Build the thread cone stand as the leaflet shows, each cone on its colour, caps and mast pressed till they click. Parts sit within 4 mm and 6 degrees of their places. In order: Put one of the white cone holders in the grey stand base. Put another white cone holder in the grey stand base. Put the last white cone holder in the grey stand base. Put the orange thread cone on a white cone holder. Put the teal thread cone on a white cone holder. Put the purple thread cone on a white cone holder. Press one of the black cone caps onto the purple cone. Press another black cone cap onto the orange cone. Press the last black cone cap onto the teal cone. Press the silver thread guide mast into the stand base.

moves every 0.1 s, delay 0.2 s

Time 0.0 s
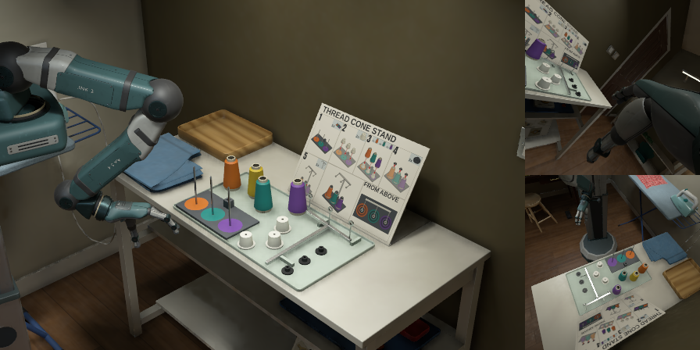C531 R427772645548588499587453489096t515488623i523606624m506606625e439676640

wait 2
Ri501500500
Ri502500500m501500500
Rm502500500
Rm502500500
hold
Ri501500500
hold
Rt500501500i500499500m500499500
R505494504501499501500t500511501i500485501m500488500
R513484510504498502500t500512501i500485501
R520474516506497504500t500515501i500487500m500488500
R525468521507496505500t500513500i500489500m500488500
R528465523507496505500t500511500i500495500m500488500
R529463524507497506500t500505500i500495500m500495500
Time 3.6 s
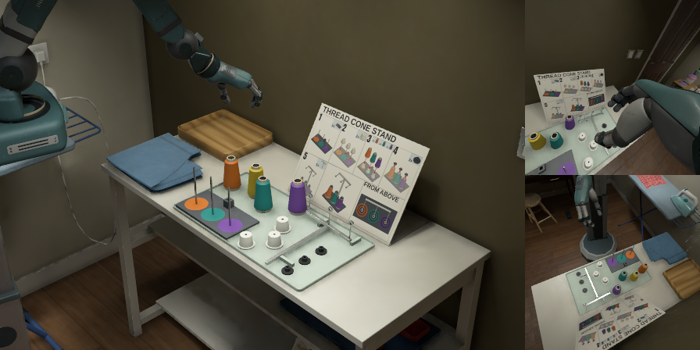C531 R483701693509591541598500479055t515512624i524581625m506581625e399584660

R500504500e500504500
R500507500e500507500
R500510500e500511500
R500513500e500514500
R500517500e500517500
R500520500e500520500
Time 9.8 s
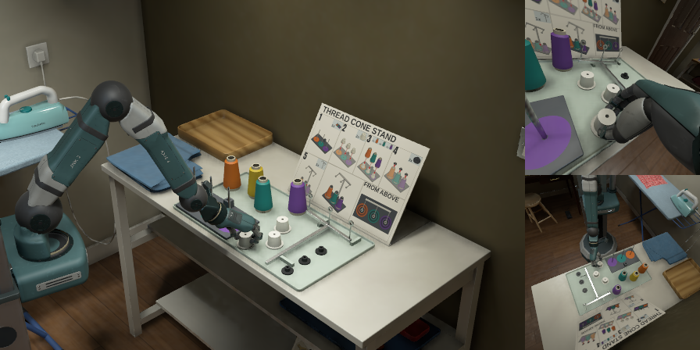C531 R483808693509591541598500478031t515522624i524569626m506568625e407686662

Rt502522495i499490497m500494497
R500498500i499489497m500492497
R500490500
R500479500t502520495i498489497
R500466500m499491497
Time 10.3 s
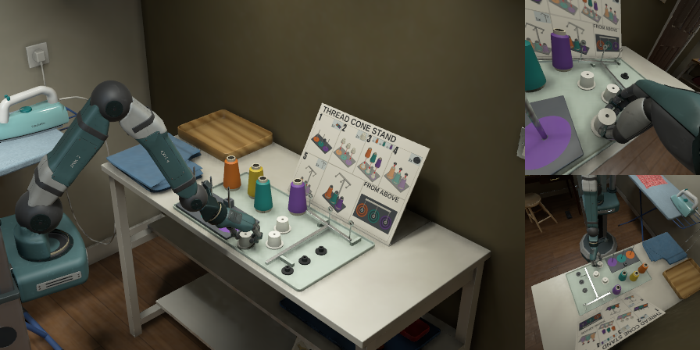C531 R483807693509591541598500478028t515525624i524568625m506567625e407686662

R500456500t502521494i498488497
R499451501
R499449502t503522494
R497449507500499500500i498487497
R493452514500497500500t503523493m500490496
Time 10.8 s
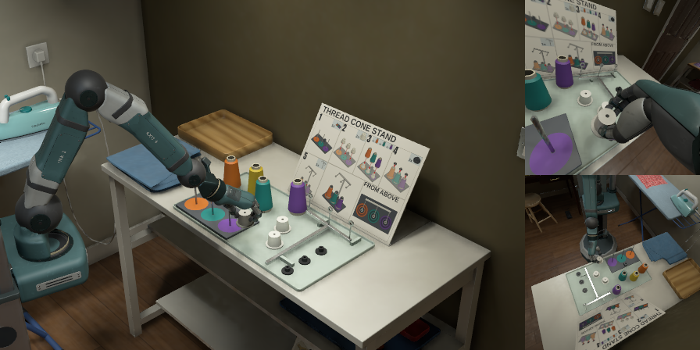C531 R483787693509591541598500478028t515525624i524568625m506567625e394677658

R487459524500494500500
R483468532500492501500t503524493i498486496
R480482539500491501500t503525492m500489495
R479495540500490500500t503526492i498485496
R484509530500493500500
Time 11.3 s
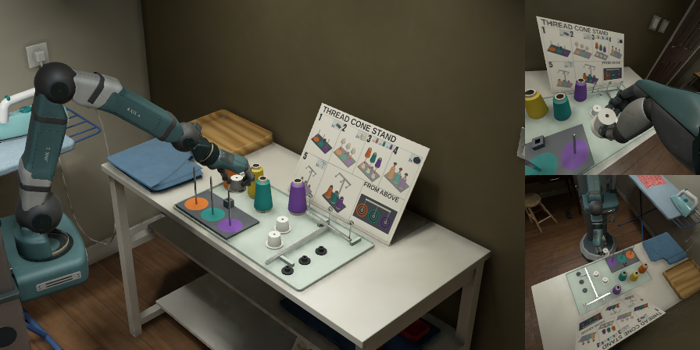C531 R478766702506591542599500485028t515525624i524568626m506567625e378671655

R490517517501496500500m500489496
R496514508
hold
hold
hold
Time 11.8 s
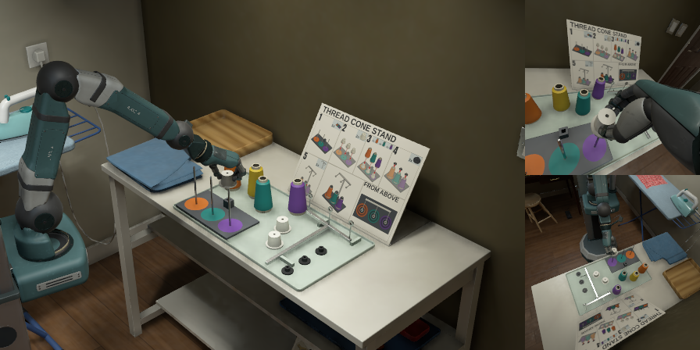C531 R472770714502591542600500496028t515525624i524568626m506567625e378671658

R501502500
R501506499499500500500
R501513499
R501520500
R500529500500500500500
R500536500
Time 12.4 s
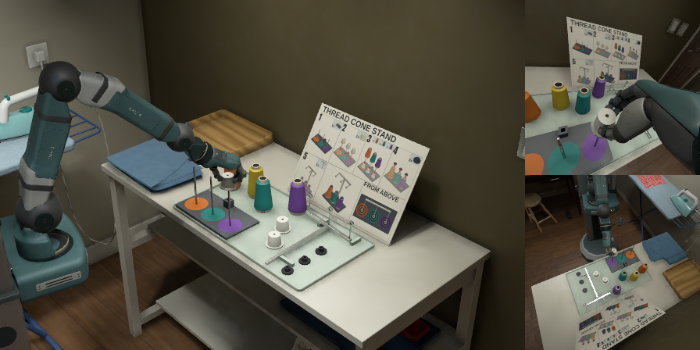C531 R472772714502591542600500496028t515525624i524568626m507567625e380672659

R500542500
R500545500
R500543499
R500538499
R500529500
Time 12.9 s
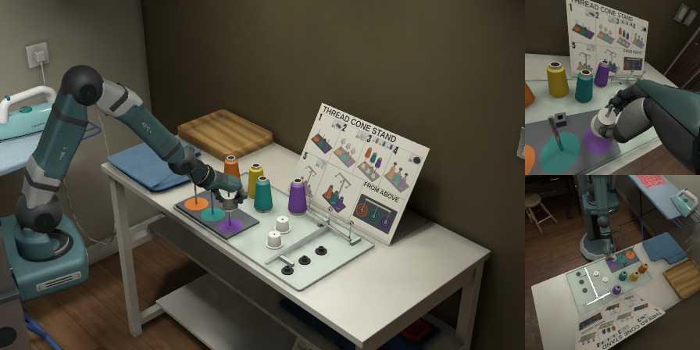C531 R472789714502591542600500496028t515525624i524568626m507567625e392678665

R500520500
R500510499
hold
hold
hold
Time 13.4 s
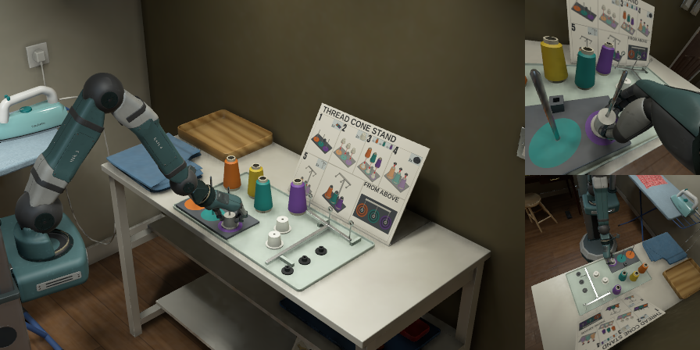C531 R472805714502591542600500496028t515525624i524568626m507567625e401684669

Rt503520495i498488497m499491497
Rt501507499i499496499m500497499
Rt500499500i500501500m500501500
Rt500497500i500503500m500504500
Rt500496500i500505500m500506500
Rt500486499i500515499m500514500
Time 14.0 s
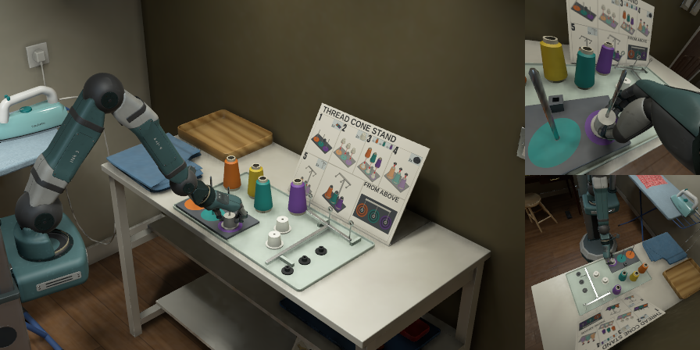C531 R472805714502591542600500496030t515524625i524569626m506568625e401684669

Rt500489499i500512499m500511500
Rt500493500i500507500
Ri500501500
hold
hold
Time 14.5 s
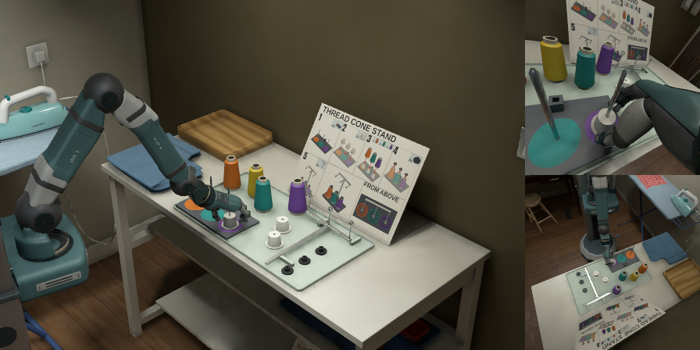C531 R472805714502591542600500496055t515512624i524582625m506581625e401684669

hold
R500497500
R500488500
R500476500
R500462500
R500453500
R500448500
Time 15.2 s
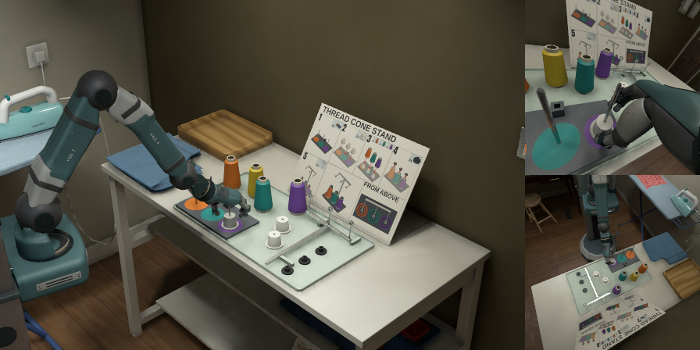C531 R472798714502591542600500496056t515512625i524582625m506582625e398681668

R502448500
R513455500500502500500
R528466499501503500500
R541486498501505500500
R549502497501505500500
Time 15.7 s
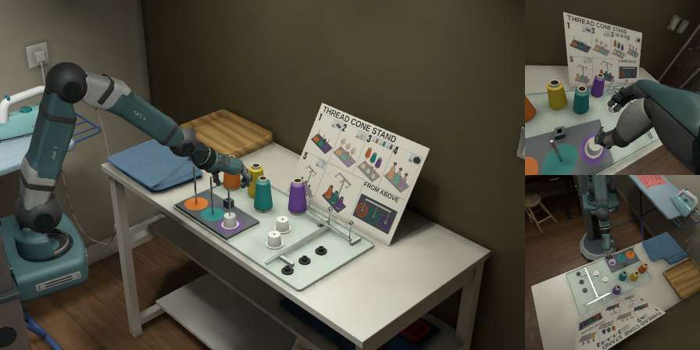C531 R474775714502591542600500495056t515512625i524582625m506582625e383673660

R552510496501506500500
R552512495501505500500
R548519495501505499500
R542528496501504499500
R526539497
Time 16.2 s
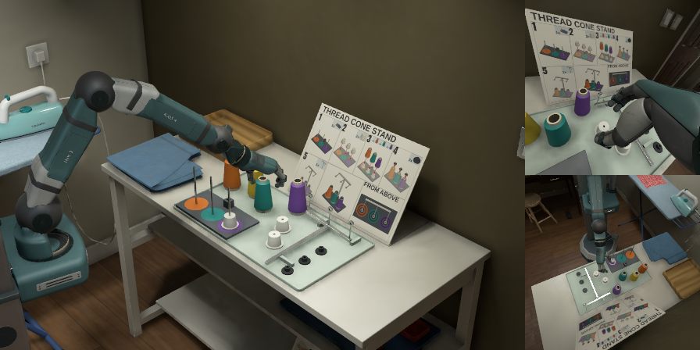C531 R501775713506590543599501485056t515512625i524582625m506582625e398680663

R511546498
R502542498
R501532498
R500517499
hold
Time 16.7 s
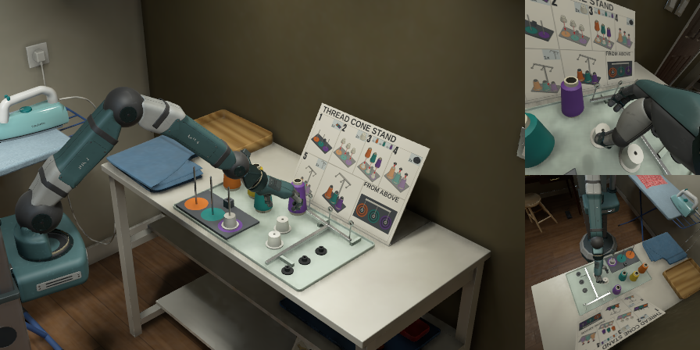C531 R511795712507590543598500482056t515512625i524582625m506582625e413693667

hold
R500500499
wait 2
R500512500t500505500i500495500m500495500
R500523500
R500526500t500505500i500495500m500495500
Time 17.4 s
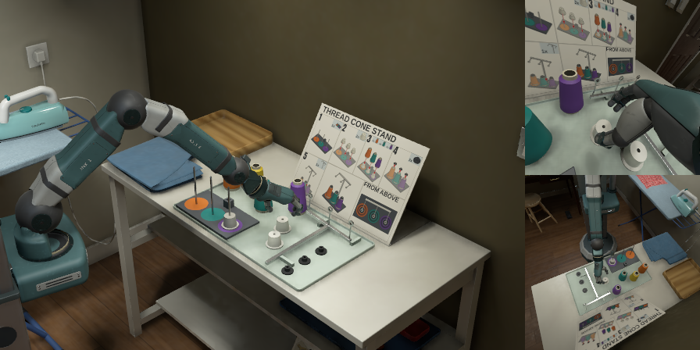C531 R511798711508590543598500482056t515512625i524582625m506582625e415694668

R500521500t500504500i500495500m500495500
R500512500t500504500i500495500m500495500
Rt500504500i500495500m500495500
Rt500505500i500495500m500495500
Rt500505500i500495500m500495500
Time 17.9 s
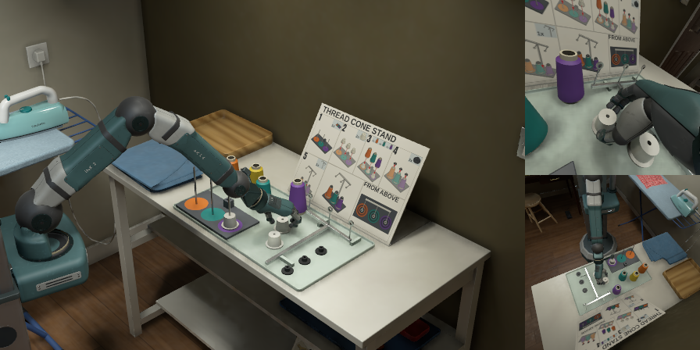C531 R511808712508590543598500482041t515518625i524574625m506574625e419700670

Rt500505500i500495500m500496500
Rt500502500i500494500m500495500
Rt500505498i500497499m500498499
Rt501516496i499494498m500495498
Rt502526492i498490497m500491496
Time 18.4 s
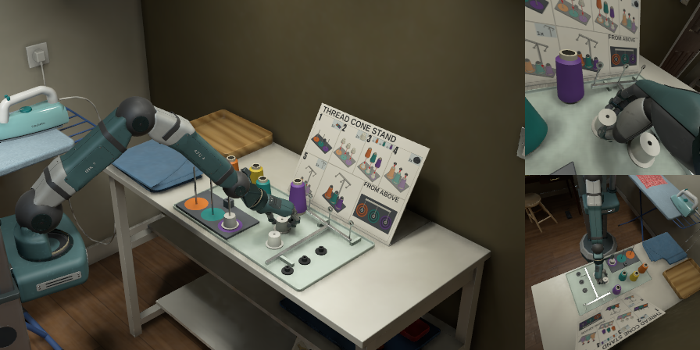C531 R511808712508590543598500482031t515522625i524568626m506568625e419700670

Rt503527492i498488497m500489496
R500498500i498487496m499488495
R500489500
R500477500
R500462500
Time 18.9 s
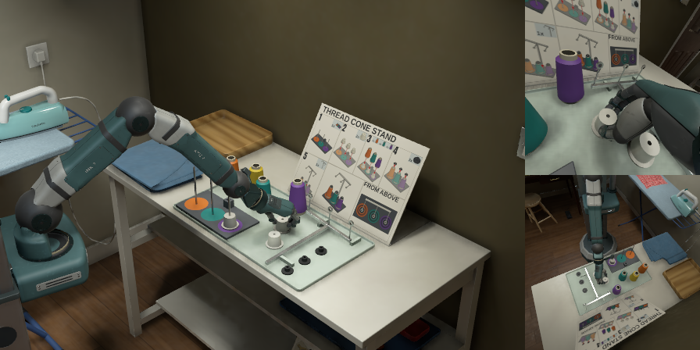C531 R511808712508590543598500482028t515525624i524568625m506568625e419700670

R500452500
R498447501
R495446502
R486449505500499500500
R476454509500497500500
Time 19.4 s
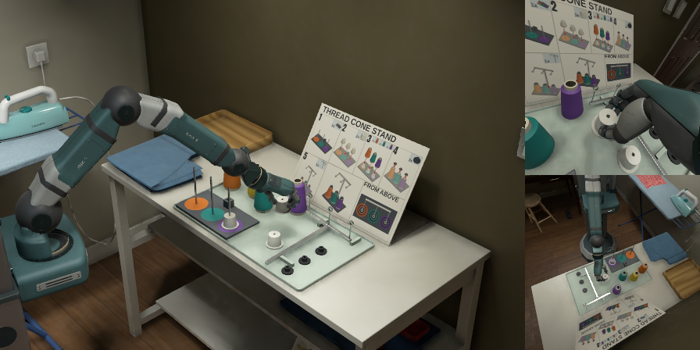C531 R510788712508590543598500482028t515525624i524568625m505567625e410690666

R464466514500495500500
R455478517500494500500
R450486519500493501500
R449490519500493501500
R448493520500492500500
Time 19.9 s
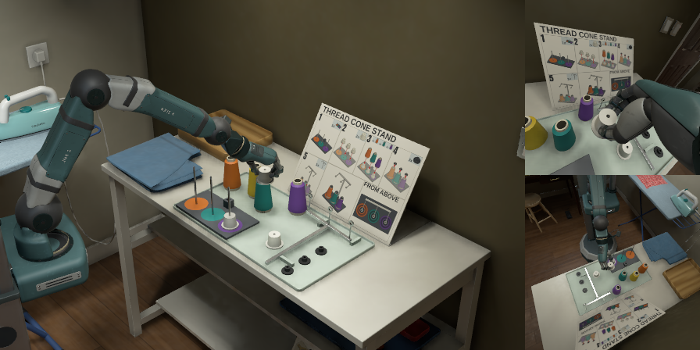C531 R498768716506590544599500487028t515525624i524568625m505567625e394678663

R448495520500491500500
R448499520500491501500
R452504519500492501500
R465514515500494501500
R480520510500496501500
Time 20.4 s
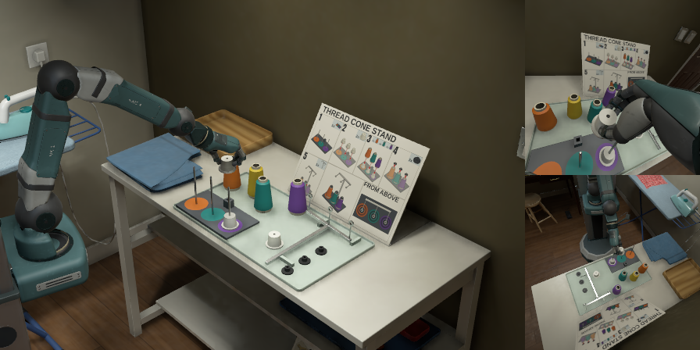C531 R471763725500590544600499501028t515525624i524568625m505567625e377671659

R491515506
hold
hold
R500500500
hold
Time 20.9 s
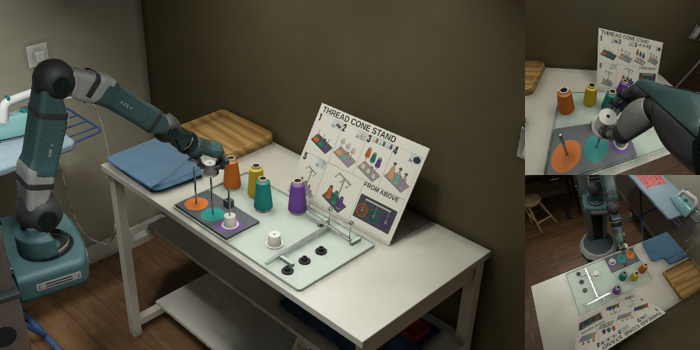C531 R459770730496590544600500509028t515525624i524568625m505567625e375671660

R501503500498497498500
R501505501497495497500
R501505501
R500506500499499500500
R500510500
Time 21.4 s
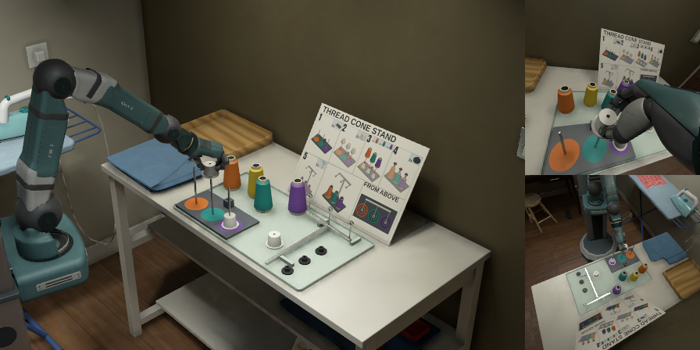C531 R459771730496591542599498512028t515525624i524568625m505567625e376671661

R500516500
R500526500
R500535499
R500542500
R500545500
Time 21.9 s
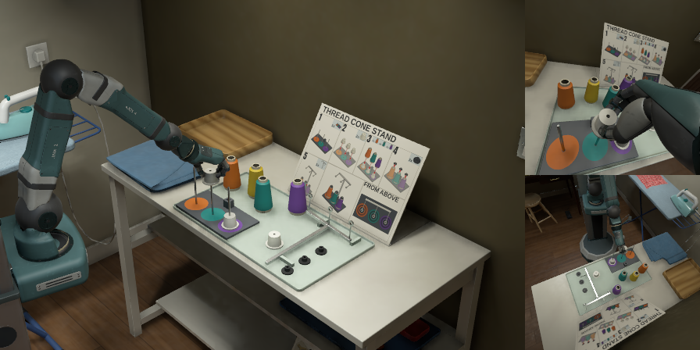C531 R459778730496591541599498513028t515525624i524568625m505567625e380673664

R500543500
R500538499
R500529499
R500520500
R500510500
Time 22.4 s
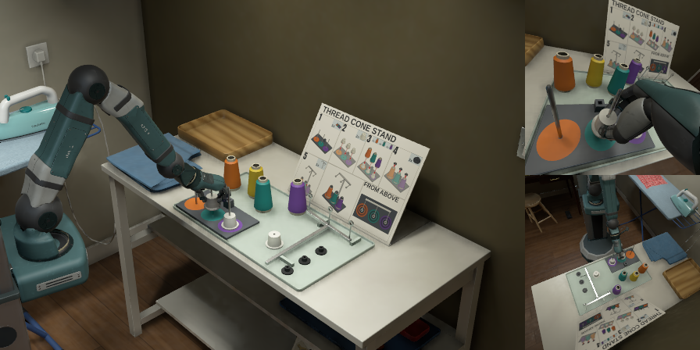C531 R459800730496591541599499513028t515525624i524568625m505567625e393681673

hold
hold
Rt502519495i499490497m500491497
Rt501507499i500497499m500497499
Rt500499500i500501500m500501500
Rt500497500i500503500m500503500
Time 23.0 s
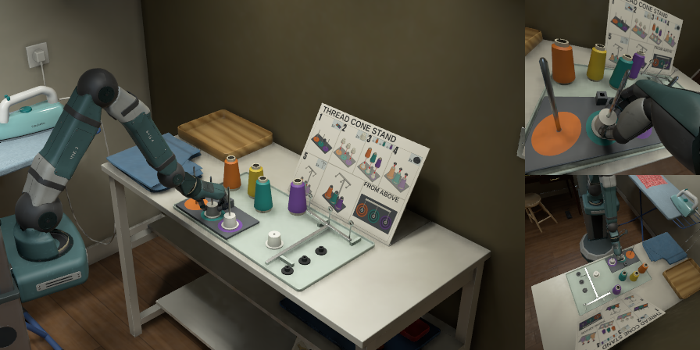C531 R459806730496591541599498513028t515525624i524568625m505567625e397684676

Rt500495500i500505500m500505500
Rt500487500i500513500m500514500
Rt500489500i500511500m501512500
Rt501493500m501508500
Ri500502500
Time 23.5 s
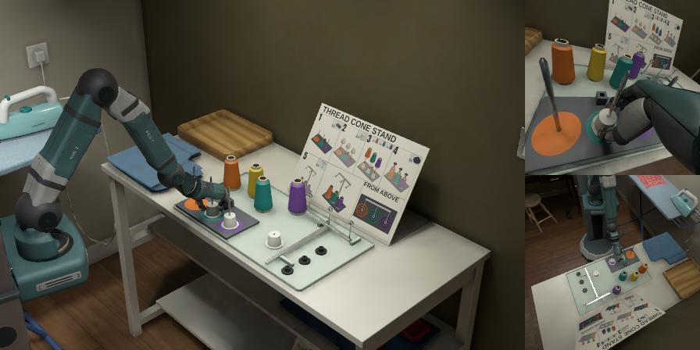C531 R459806730496591541599498513042t515518624i524575625m506574625e397684676

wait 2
Rt500501500
R500497500
R500487500
R500475500
R500462500
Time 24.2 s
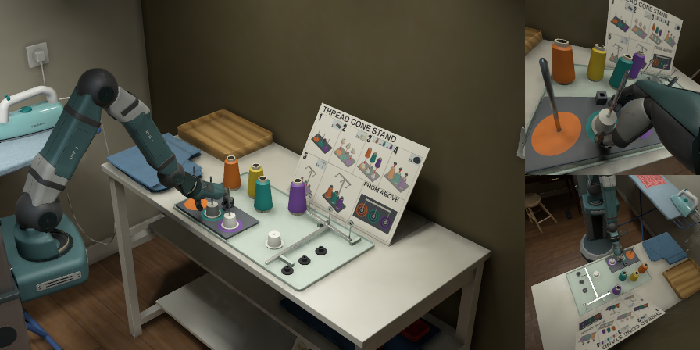C531 R459805730496591541599498513055t515512624i524582625m506582625e396683676

R501453499
R503448497500501500500
R507449494500502500500
R517457486500505500500
R528469477500508501500
